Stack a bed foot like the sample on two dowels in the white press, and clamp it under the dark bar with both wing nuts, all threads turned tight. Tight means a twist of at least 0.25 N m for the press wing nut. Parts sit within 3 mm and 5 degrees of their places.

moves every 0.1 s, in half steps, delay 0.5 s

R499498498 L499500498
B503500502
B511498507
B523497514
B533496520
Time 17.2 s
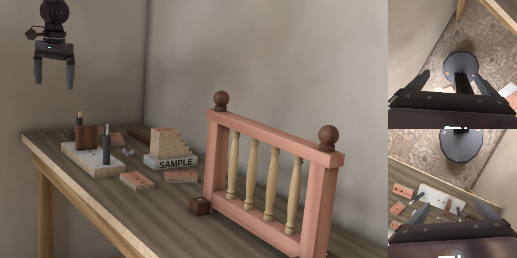C514 R398582651500600500412500547110e442492597 L317602651500600500588500453110e260565585

B541495525
B546494527
B547494528
B545495528
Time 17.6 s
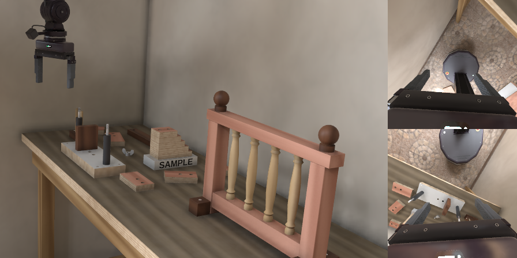C514 R398581653500600500411500546110e443492599 L318601652500600500589500454110e261565586

B541496526
B534496521
B525497515
R497498495 L497498495 B515498509
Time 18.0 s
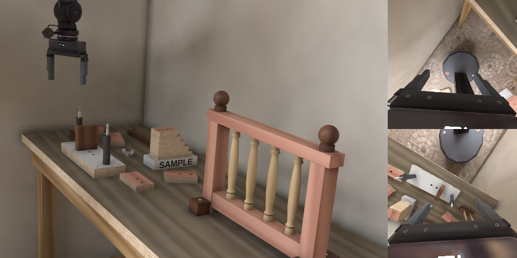C514 R402582673500600500408500540110e451492623 L322602667500600500592500460110e270565596

hold
hold
hold
hold
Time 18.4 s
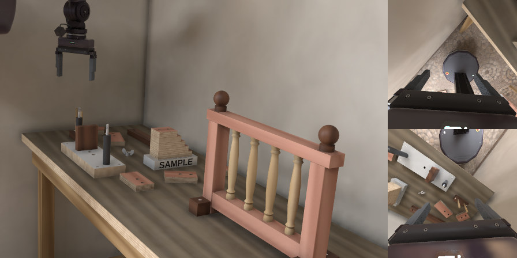C514 R405582695500600500405500532110e457492648 L325602682500600500595500467110e278565607

hold
hold
hold
hold
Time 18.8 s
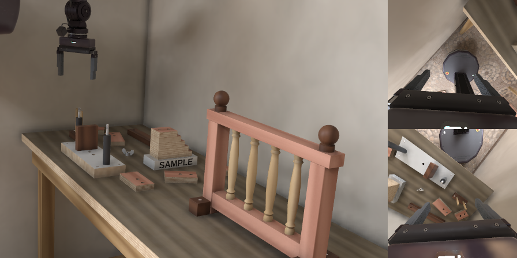C514 R405582699500600500405500531110e458492653 L326601685500600500595500469110e279565610

hold
R497520511500462500483e487482514
R499544531500422500465e473488532
R502566547502404499500e468508540
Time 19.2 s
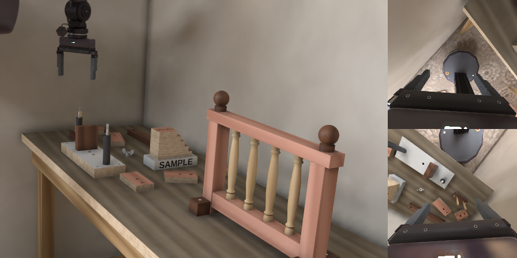C514 R405582699500600500405500531110e458492653 L326602685500600500595500469110e280565610

R500582556502404499460e460524547
R500588556500426500460e457534546
R501580553500454500460e455538542 L499498498e504502502
R501562541502478499500e461536532
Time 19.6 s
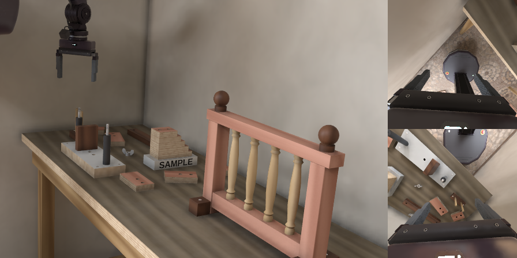C514 R405585701500600500401500511110e456490655 L326601685500600500595500469110e280565610

R499544526e472526523
R500524512502498499460e485518511
R499504503503500501460e498506504
R499498498501500502471
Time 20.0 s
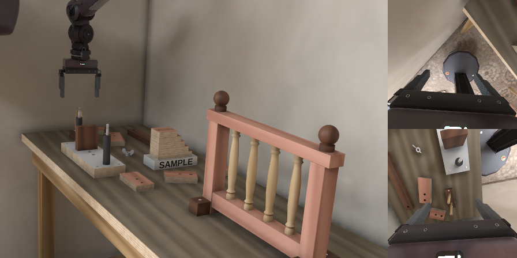C514 R405601711500600499410500456110e448495664 L326602685500600500595500469110e280566610

R499498498500500500500
hold
hold
hold
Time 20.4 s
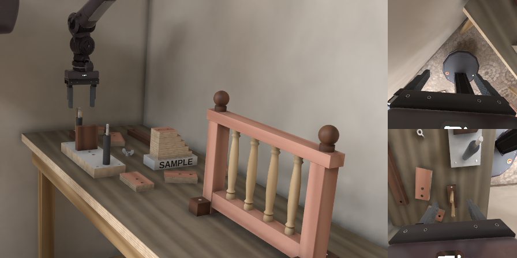C514 R405612718501600500416500446062e442500669 L325602685500600500595500469110e280565610

hold
hold
hold
R498496497
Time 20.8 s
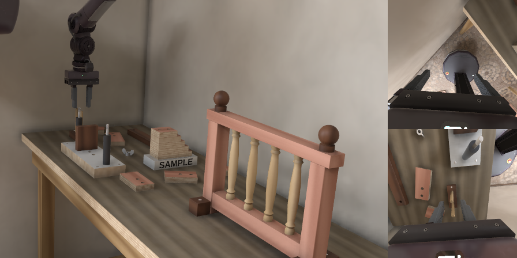C514 R405612718500600500416500446040e442500669 L326602685500600500595500469110e280565610

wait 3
R502520499
R501544502
R500560500
R500564500
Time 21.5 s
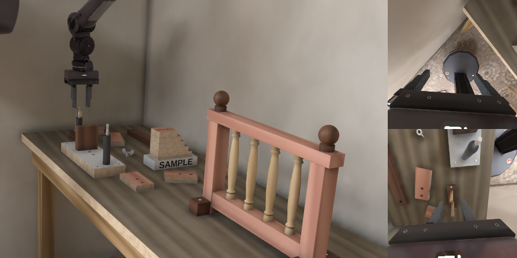C514 R405611718500600500416500446040e442500669 L326602685500600500595500469110e280565610

R499566498
R499562498501500502460
R499550498e477532509
R499536498
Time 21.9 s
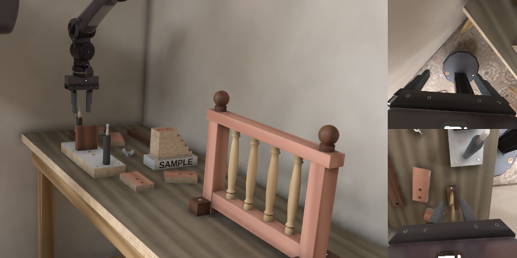C514 R405618719500600500416500446040e441503670 L326602685500600500595500469110e280565610

R499518498
hold
hold
hold
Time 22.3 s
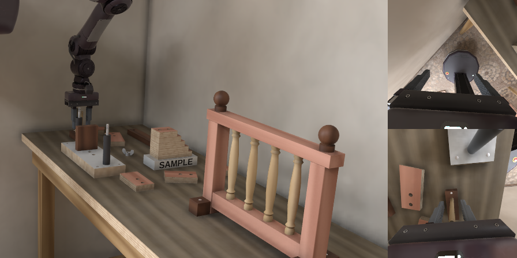C514 R405632719500600500415499447040e437513671 L326602685500600500595500469110e280565610

hold
hold
R499466498499500498500
R501430497
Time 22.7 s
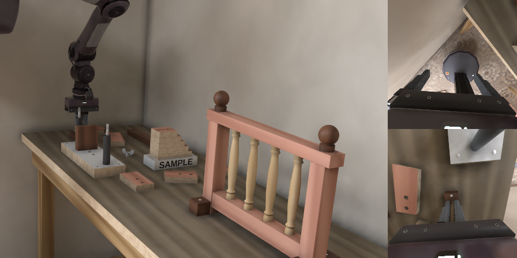C514 R406636719500600500415500447009e435516672 L326602685500600500595500469110e280565610

R513398495
R529382490e547426477
R554382485e553420464 Le502502503
R576392479e555428452
R596410474 Le505504504
R610426470
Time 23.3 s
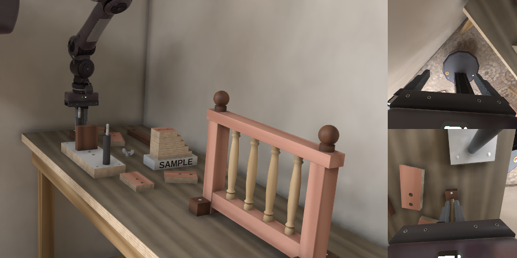C514 R405631719500600500416500447009e437511671 L326602685500600500595500469110e280565610

R613436459e552464423
R603434451e544460421
R574430429
R535424410
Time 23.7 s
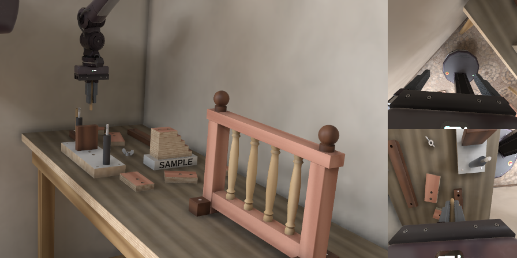C514 R417604716500600500416500447009e450494663 L325602685500600500595500469110e280564610

R489426398499502498500
R450438395
R428466396e511500440
R420502403
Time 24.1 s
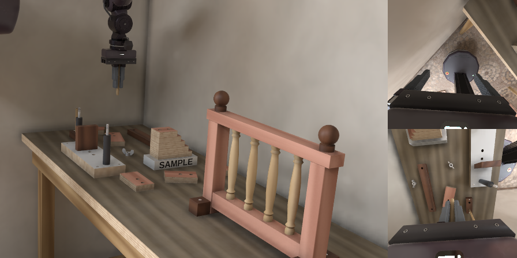C514 R441588708500600500416500447009e462485645 L326601685500600500595500469110e280565610

R430552420
R446596439
R465620460e500534535
R478628474e497540543
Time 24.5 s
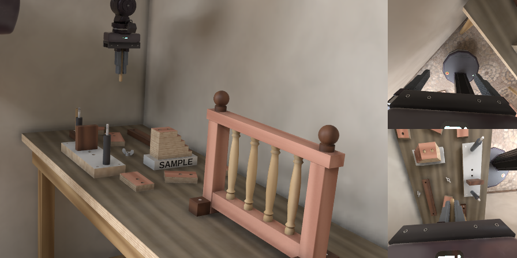C514 R441573686500600501415501447009e470483622 L326601685500600500595500469110e280565610

R497498499500500500500
hold
hold
hold
